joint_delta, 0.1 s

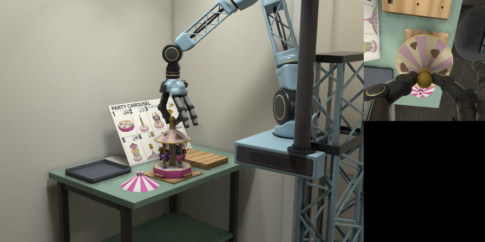R joints 37 22 56 121 -25 49 -147, 572 90 242, 1 0 -100, -100 -1 -1, 20, tips 0 -22 175, 30 97 176, 0 20 177, -30 97 176. Torso joints 501. Camera -665 1568 618, 61 -76 -19, -78 -63 1

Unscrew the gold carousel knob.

R498501498499500500505485t500512496i500500500m500480493r500500500
